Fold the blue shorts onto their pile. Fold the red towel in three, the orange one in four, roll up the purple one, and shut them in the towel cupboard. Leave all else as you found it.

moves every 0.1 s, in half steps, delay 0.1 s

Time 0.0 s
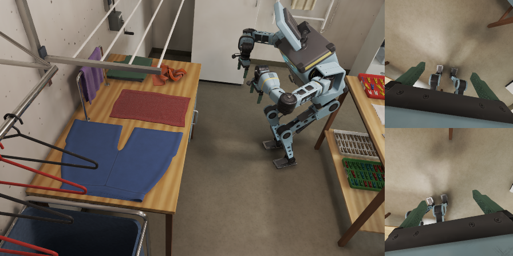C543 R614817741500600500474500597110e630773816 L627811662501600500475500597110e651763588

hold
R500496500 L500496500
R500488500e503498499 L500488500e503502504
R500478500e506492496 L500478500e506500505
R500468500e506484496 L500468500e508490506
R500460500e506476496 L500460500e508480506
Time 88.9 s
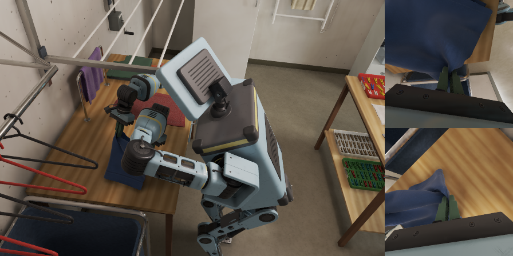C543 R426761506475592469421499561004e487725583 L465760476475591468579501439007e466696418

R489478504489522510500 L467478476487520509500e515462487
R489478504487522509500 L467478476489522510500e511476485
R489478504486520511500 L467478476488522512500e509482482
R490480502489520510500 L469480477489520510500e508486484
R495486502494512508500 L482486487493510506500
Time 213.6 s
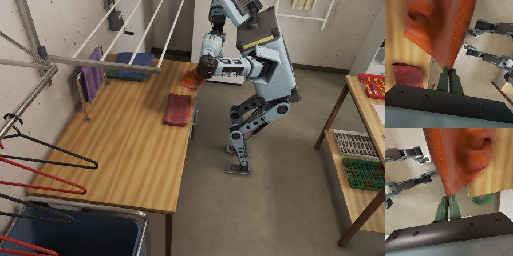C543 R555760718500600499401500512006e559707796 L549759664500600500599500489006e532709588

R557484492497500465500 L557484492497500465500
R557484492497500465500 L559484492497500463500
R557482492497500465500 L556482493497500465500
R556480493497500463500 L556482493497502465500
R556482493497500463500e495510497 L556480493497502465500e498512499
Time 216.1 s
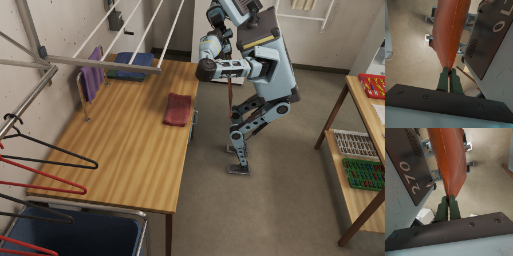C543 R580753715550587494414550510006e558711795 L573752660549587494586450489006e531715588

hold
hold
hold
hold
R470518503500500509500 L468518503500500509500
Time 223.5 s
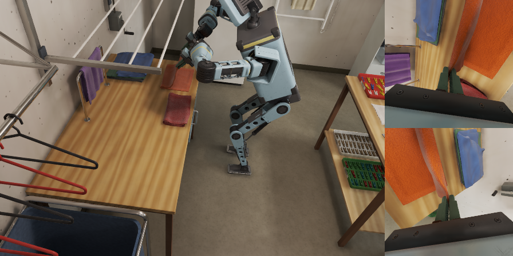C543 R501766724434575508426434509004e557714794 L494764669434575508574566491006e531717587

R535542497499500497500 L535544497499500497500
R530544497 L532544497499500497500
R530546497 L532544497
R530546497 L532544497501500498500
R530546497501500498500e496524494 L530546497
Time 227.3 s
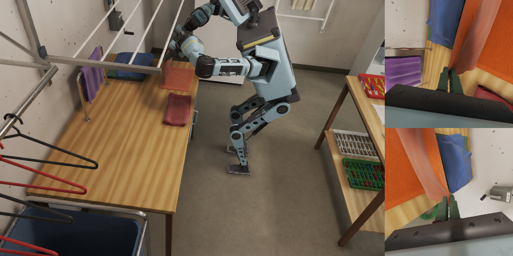C543 R478753726432573508427432509004e554710790 L471752672433574508573568491006e529712592

R432506508e483504474 L431506505499500502500
R432510508 L433510506e492506527
R437522508 L439522507e493508530
R444538507 L445538505
R446544506 L446548506
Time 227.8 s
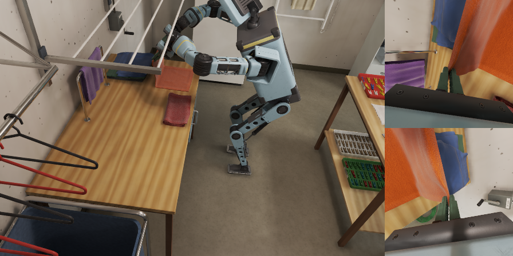C543 R461756729432573508427432509004e550711783 L453755674432573508573568491006e527714600

R451554506 L452556504
R467528504 L468528503
hold
hold
hold
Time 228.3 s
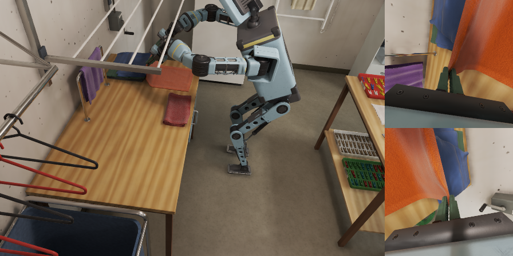C543 R452764730432573508427432509004e547717777 L445763675432573508573568491006e526720607

hold
hold
L500502500
hold
hold
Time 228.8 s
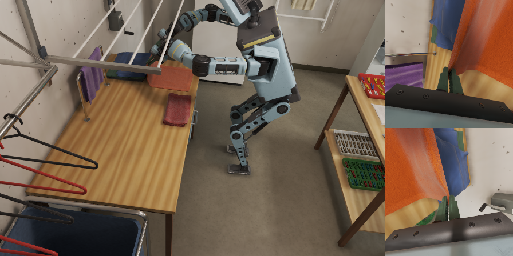C543 R452764730432573508427432509004e547717777 L445763675432573508573568491006e526720606

hold
hold
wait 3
R521496497 L521494497
R545490494 L543488494
R554486494 L553484492
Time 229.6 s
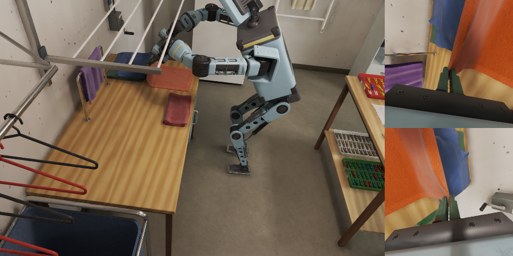C543 R455764729432573508427432509004e547716778 L448763674432573508573568491006e526719605

R554488494 L553486492
R552488493 L550486493
R552490493 L549488494
R554500494 L552498493
R554512494 L554512494501500498500
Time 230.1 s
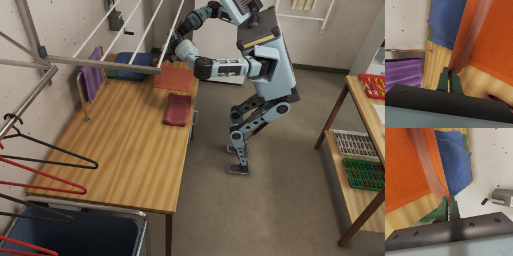C543 R470761727432573508428432509004e551714786 L462759672432573508572568491006e528717597

R552518493501502498500 L552520493
R551520495 L552520493
R551518495501500498500 L552518493499500497500
R551520495e507500514 L551518495e504500486
R548526496499500497500 L548526496
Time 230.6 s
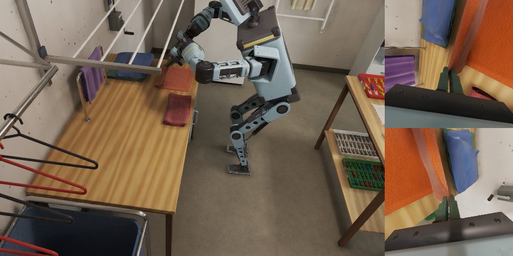C543 R484765726433574508427432509004e554716790 L476764670433574508573567491006e530720591

R545534494 L545534494
R540534495 L542534495501500498500
R540540495 L540540495
R540538495501500498500 L540538495
R542538495 L542538495498500499500
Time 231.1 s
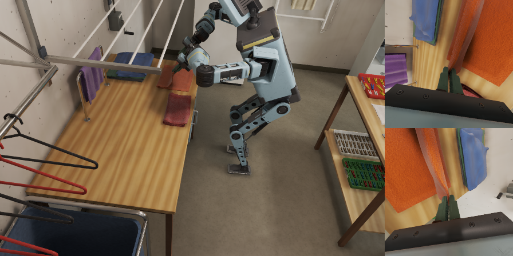C543 R496774724434575508426434509004e555719793 L488773669434575508574566491006e530723588

R541536497 L542536495499500497500
R537536496 L539534496e502514496
R523522498 L523522498
hold
hold
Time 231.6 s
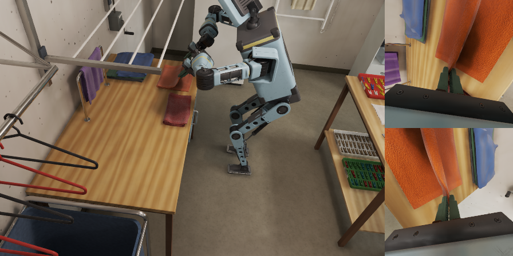C543 R505782723434575508425434509004e555725793 L497781668435575508575566491006e531728587

L500500500
hold
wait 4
R514512498 L514512498
R526526497e498512495 L526524497499500502500
R530532497e498514495 L531530495
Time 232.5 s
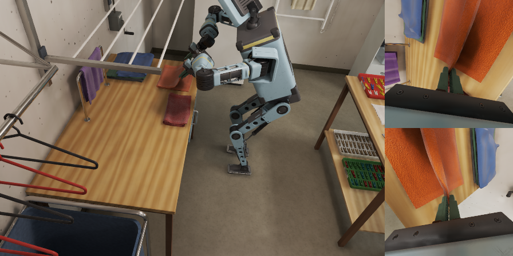C543 R507784723435575508425434509004e556725793 L499783668435576508575566491006e531728587

R531532495501500503500 L530530497501500503500
R533532496 L530532497
R532530497 L530530497501500503500
R530528497501502503500 L530530497500500504500
R531528495501502507500 L530528497499500506500
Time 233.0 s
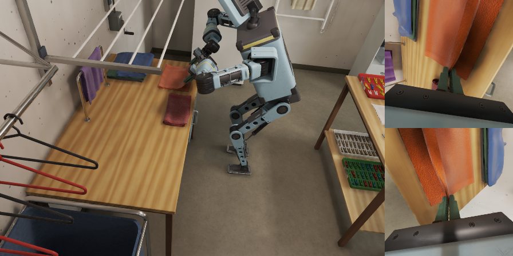C543 R515792722434574508426433509004e555731792 L507790667433574508573568491006e532734587

R531528495503500508500 L530528497501500507500
R529526496501500507500 L529526496501500507500e501520507
R519516498500500504500 L517516497
hold
hold
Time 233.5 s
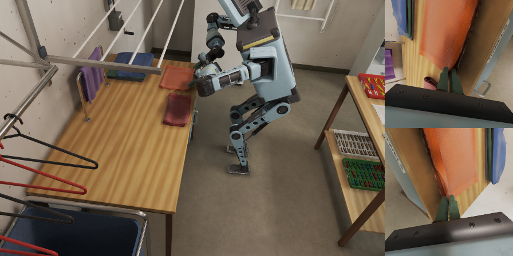C543 R522798720430571509430429509004e555738790 L513796666429570509570571492006e532740588

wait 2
R499500502500500500510 L500500500500500500504
R499500502500500500514 L500500500500500500512
hold
R500498500 L503500499499500497503
R512490499 L512492497
